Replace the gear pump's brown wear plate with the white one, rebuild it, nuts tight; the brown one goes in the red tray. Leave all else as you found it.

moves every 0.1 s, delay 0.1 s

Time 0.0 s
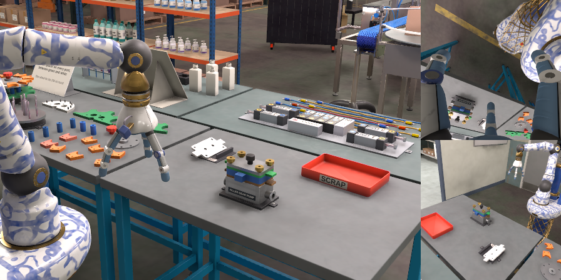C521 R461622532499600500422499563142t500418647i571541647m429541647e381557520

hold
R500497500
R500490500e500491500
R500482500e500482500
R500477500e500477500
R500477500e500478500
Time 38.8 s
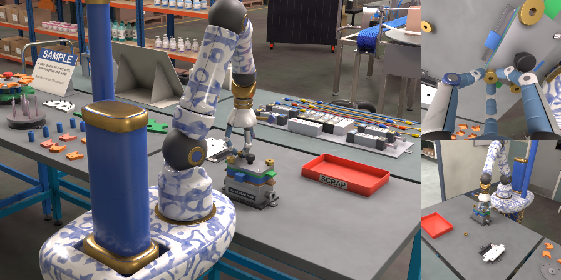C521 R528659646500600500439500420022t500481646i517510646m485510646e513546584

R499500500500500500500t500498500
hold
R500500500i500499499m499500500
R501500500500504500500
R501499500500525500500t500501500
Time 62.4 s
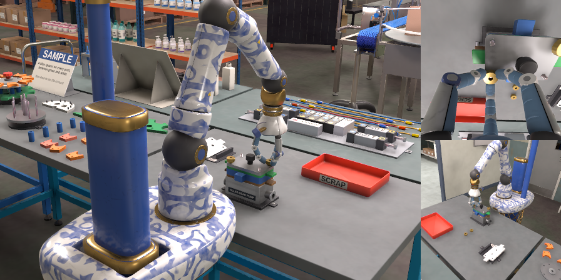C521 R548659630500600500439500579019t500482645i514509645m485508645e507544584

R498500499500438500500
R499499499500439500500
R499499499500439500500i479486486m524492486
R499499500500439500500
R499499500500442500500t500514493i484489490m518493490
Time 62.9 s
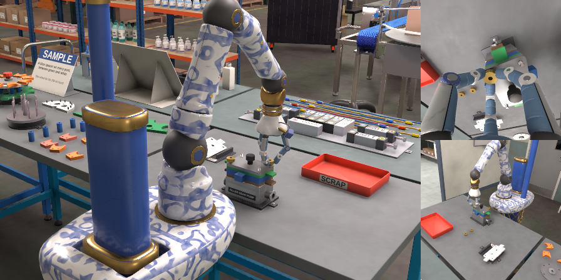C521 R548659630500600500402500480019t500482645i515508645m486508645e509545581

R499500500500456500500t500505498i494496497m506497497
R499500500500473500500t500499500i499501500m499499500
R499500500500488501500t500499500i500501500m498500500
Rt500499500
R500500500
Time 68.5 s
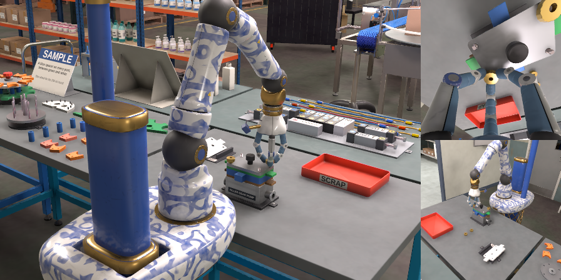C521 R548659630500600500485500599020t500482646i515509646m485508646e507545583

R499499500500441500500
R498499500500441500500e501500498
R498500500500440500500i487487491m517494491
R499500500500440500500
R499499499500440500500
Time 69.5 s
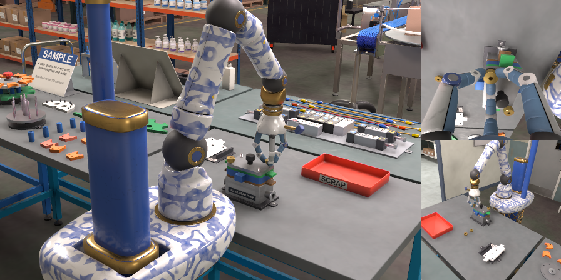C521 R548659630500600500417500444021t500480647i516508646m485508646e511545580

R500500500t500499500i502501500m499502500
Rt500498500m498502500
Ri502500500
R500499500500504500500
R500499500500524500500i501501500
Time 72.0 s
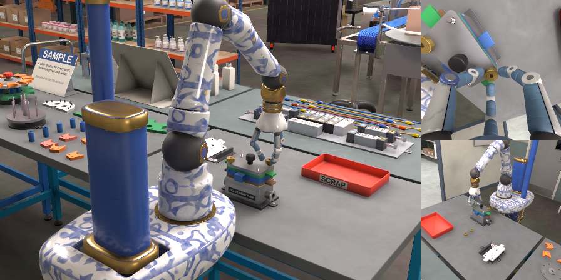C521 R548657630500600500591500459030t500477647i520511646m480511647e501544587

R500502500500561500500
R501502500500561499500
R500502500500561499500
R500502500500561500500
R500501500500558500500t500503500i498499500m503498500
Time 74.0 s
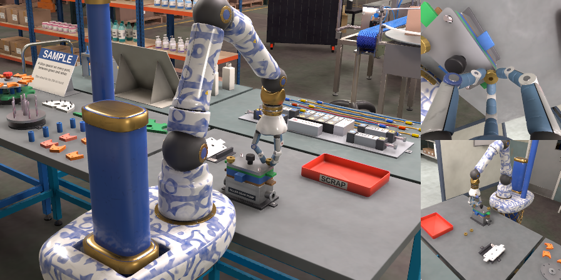C521 R548659630500600500600500504020t500482646i516510646m486510646e504545586

R499500499500439500500
R499499499500439500500
R499500500500439500500
R499500499500439500500m515488491
R499499499499439501500
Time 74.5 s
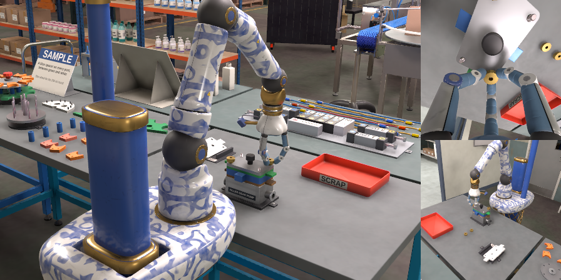C521 R548659630500600500541500591019t500483646i515510646m485509646e506544583

R500499499499439500500
R500500500500439500500e502500499
R499500499501439500500
R499499500500439501500
R500499500500439500500i487490492
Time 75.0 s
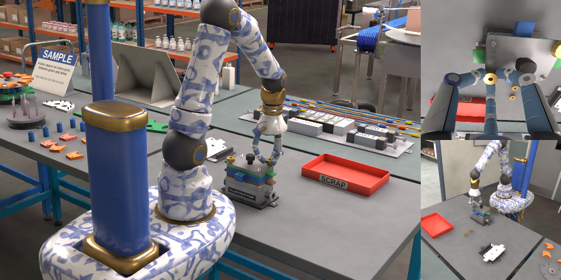C521 R548659630500600500437500578019t500482646i515509646m484508647e508544582

R500500500500439500500
R500499500500439500500
R500499500500439500500
R500498500501438500500
R499497500501443500500
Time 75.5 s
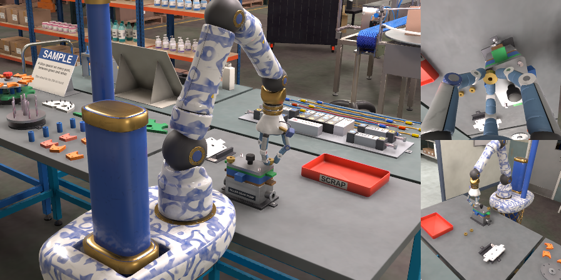C521 R548658630500600500402500478019t500482646i515509646m485509647e511545580

R500498500500464500500
R500499500500486500500
Rt500512495i489491494m514491492
Rt500510496i491493495m511492494
R499499500
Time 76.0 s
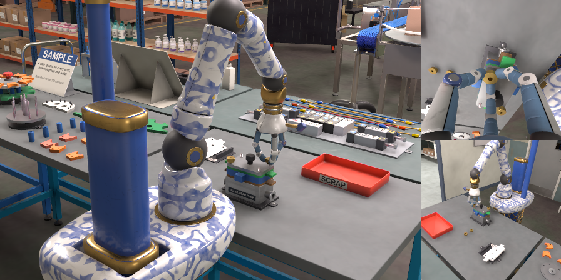C521 R548658630500600500421500439020t500482647i516508646m485509647e511544579

R500494500
R500488501
R499487504500503500500
R498490508500508500500
R496495521500518500500t500511495
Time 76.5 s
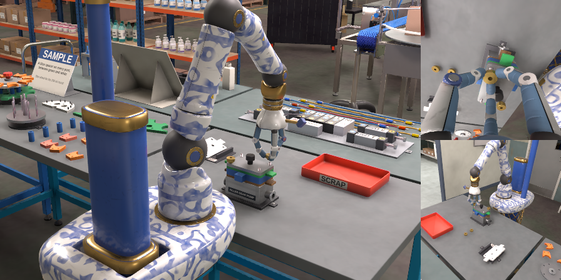C521 R548654631500600500419500442020t500481647i516508646m485509647e509544578

R493498534500527500500t500513494i488492493m513490492
R491502545500534500500t500514493i487491492m515489491
R490504550500539500500i486491492
R488506553500542501500
R488508554500543500500
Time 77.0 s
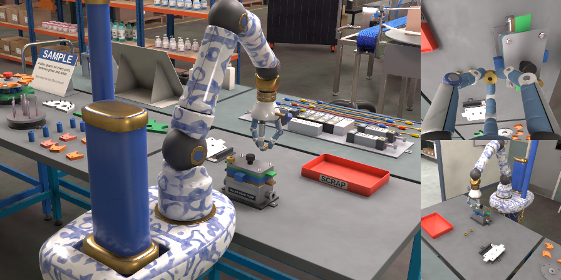C521 R544654651500600500400500494020t500482647i516508646m485508646e514550592

R489509553500542500500
R489510553500542500500
R489513551501542500500
R489518550501543499500
R490523547501542499500
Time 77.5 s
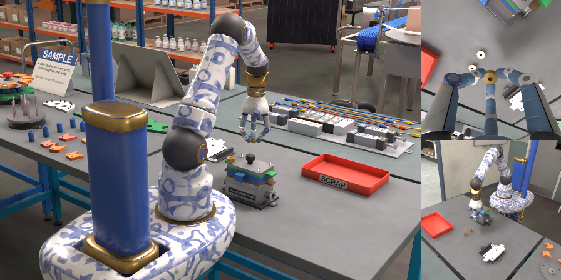C521 R538659679499600499424500565020t500482647i515508646m485508646e513563614

R491527543501541500500
R494528533501535500500
R496525522501527500500
R498519513501518499500
R499515508501514500500
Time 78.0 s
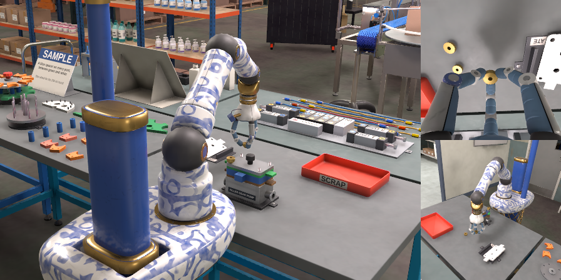C521 R534673697499600499475500597019t500482647i515508646m485508646e510578628

R499521507500518500500t500512494i489492494m513490492
R499528507500523500500t500510496i492494496m510491494
R499527506500521500500t500511495i491493495m511491493
R500519502501515500500t500513494i489492494m513490492
R500510500501508500500t500512495i490493495m511491494
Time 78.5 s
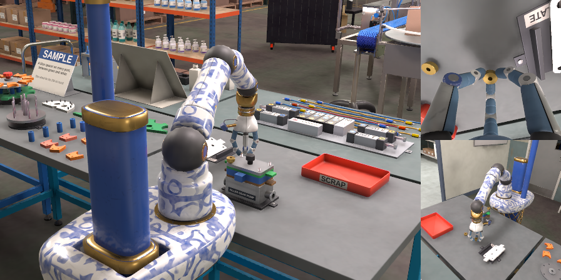C521 R534685701499600499509501600020t500481647i516508646m485508646e509586633

Rt500511495i491494495m510492494
hold
hold
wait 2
R500501500500500499500
R500503500
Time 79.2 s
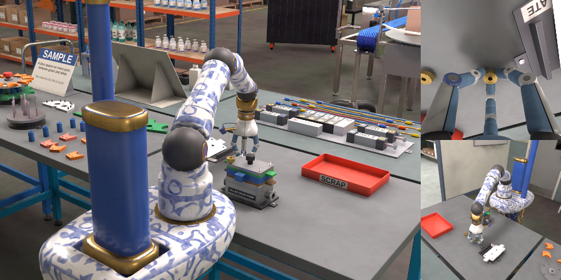C521 R534686701500600500513500599020t500481647i516508646m485508646e509587634

R499504499
R500503499
R500503500
R500504500
R500499500t500512495i490493495m512490494
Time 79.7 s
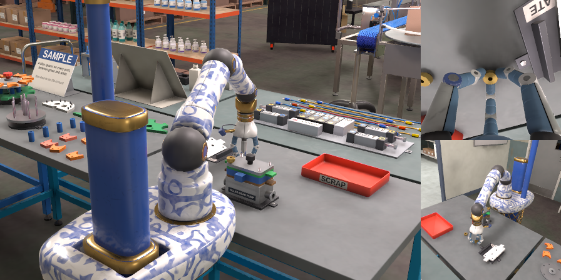C521 R534688701500600500513500599020t500481647i516508646m485508646e508587634

R500499500t500513494i489492494m512490493
hold
hold
hold
hold
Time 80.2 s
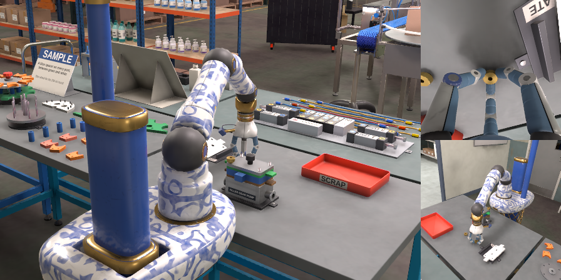C521 R534688701500600500513500599020t500481647i516508646m485508646e508587634

Rt500510496i491494496m510492495
Rt500504498i497498498m504497498
Rt500499500i501500500m499500500
Rt500499500i501500500m499500500
Rt500498500i501501500m498501500
Rt500498500i502501500m498501500
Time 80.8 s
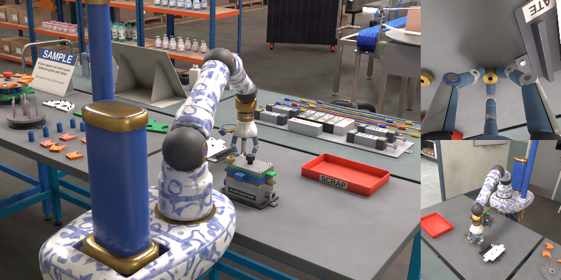C521 R534688701500600500513500599023t500480647i517509646m484509647e508587634

Rt500495500i504502500m495503500
Ri504503500
Rt500497500
hold
hold
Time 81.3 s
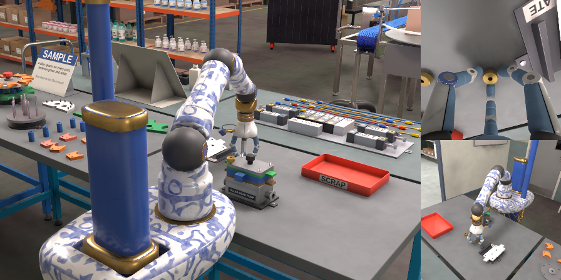C521 R534688701500600500513500599034t500475647i521512646m479512647e508587634

R500494500
R500487500i500500501
R500480499
R500476498
R500479498
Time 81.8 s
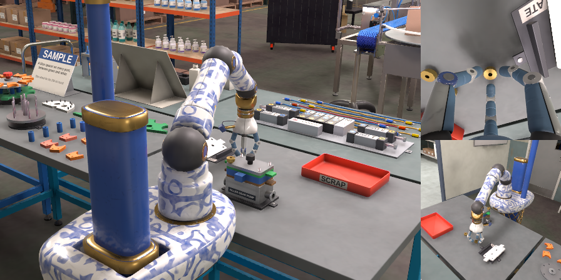C521 R534682700500600500513500599034t500475647i522513647m478512647e508583632

R499483497
R498480491
R496471483499501500500
R493467471499502500500
R491467462500504500500
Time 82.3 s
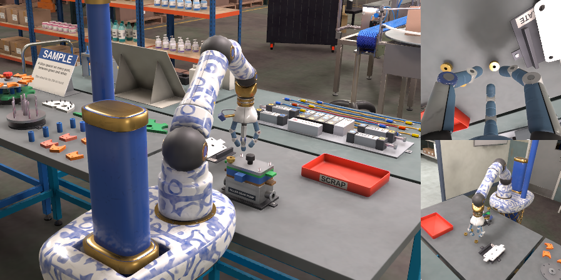C521 R533669695501600500514500599034t500475647i522513647m478512647e505571625

R490471455500508500500
R489475452499513500500
R489481454499519500500
R490486458499524500500
R494491468499522501500
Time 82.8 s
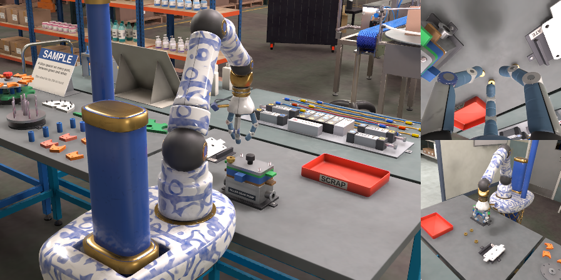C521 R527657672501600501536499593034t500475647i522513647m478512647e498553605

R496495479499517501500
R496496482499519500500
R495495479499526500500
R494493474500537500500
R494493471500547500500
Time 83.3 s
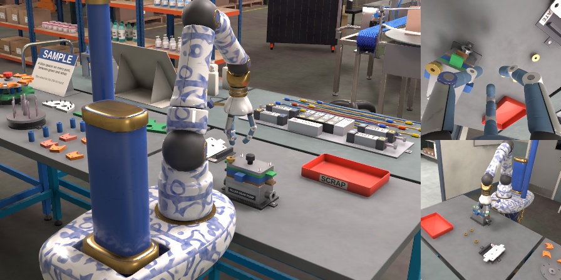C521 R524654659501600500571499570034t500475647i522513647m478512647e494547596

R494494471500553500500
R494495474500556500500
R495497477500556500500
R496497479499555500500
R496498481499555500500
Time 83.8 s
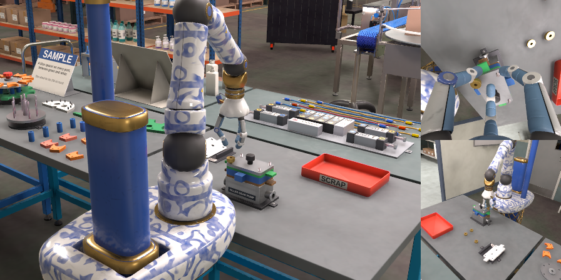C521 R521651646501600500598499480034t500475647i522513647m478512647e490543585

R496499483500556500500
R496500484501556500500
R497501485500554500500
R498502488500547500500
R498503492500539500500
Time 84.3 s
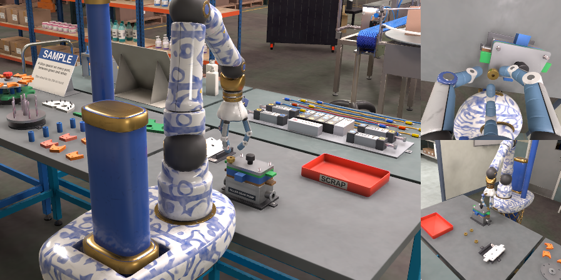C521 R519652637500600500538500407034t500475647i522513647m478512647e489541579

R499503495500529500500
R499503496500522500500
R499503498500518500500
R500503499500516500500
R500503499500511500500
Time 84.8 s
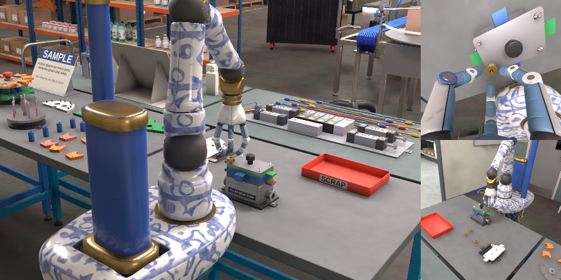C521 R518653635500600500492500400034t500475647i522513647m478512647e489541578

hold
hold
hold
R501504500500503500500
R501509500500507500500
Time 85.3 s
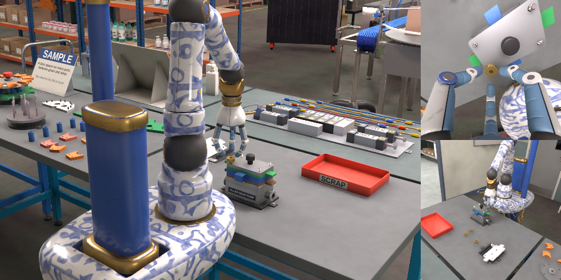C521 R518654635500600500485500401034t500475647i522513647m478512647e489541579

R501512500
R501513499500502500500t500503500i497498500m503498500
R500508499t500506500i495497500m505497500
R500503500i495497500
R500500500t500506500i495497500m505497500
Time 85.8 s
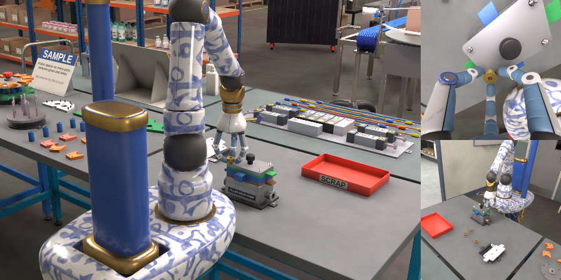C521 R518659634500600500478500402027t500478647i519511647m481511647e488542583

Rt500506500i495497500m505497500
Rt500508497i490494495m510494495
Rt500515492i481489488m520489488
Rt500519489i476486483m524486483
R500499500500496500500i478487485m523487485
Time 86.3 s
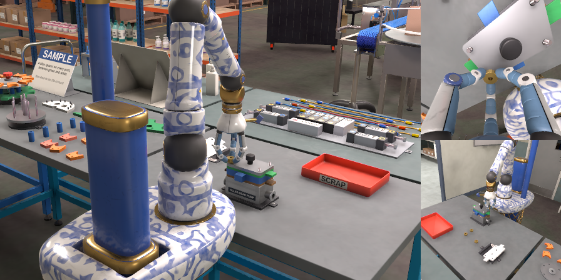C521 R518659634500600500479500402019t500482647i514509646m485509647e488542583

R500499500500475500500t500519489i477485484m524486483
R500499500499453500500t500520489i477485483m524485483
R500499500499442500500
R500499500500439500500
R500499500500439501500
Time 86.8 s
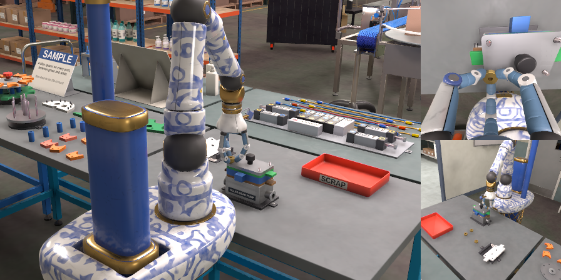C521 R519659634501600500554499416018t500482646i514509646m485509646e490542582

R499499500500439501500
R499499500500439500500
R499499500500438500500
R499499500499438500500
R500499499499439500500
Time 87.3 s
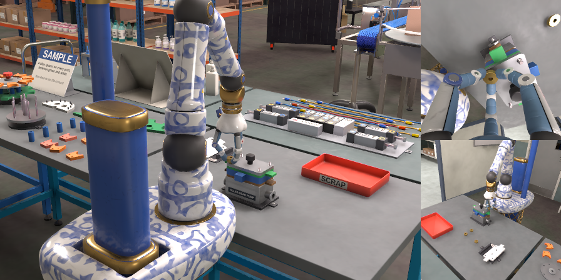C521 R519659635501600500599499511018t500483646i514509646m485509646e492542582

R500499499500439500500
R499499499500439501500i477484484
R500499499499439501500
R500499499499439500500e499500501
R500499499500439500500
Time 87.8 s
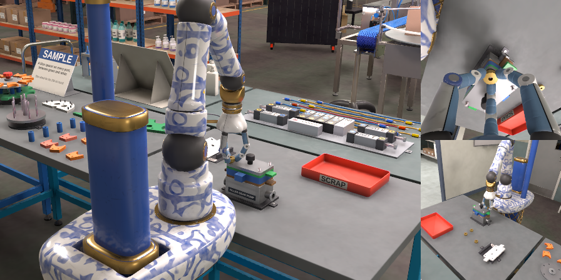C521 R519659635500600500535500594018t500483646i514509646m486509646e493542581

R500499499500439500500
R500499499499439500500
R500499499499439500500
R500499499500439500500i478483484m523484483
R500499499500439500500
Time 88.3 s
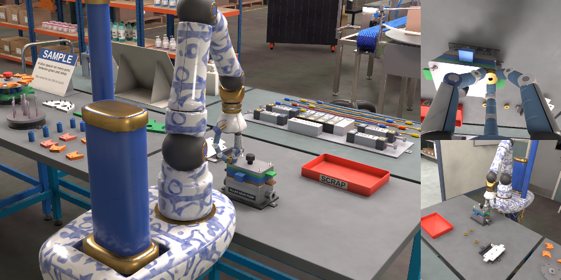C521 R518659635500600500432501573018t500483646i514509646m485509646e494541581

R500499500500438500500
R500499500499439500500
R500499500500439500500
R500499500500439500500
R500499500500438500500
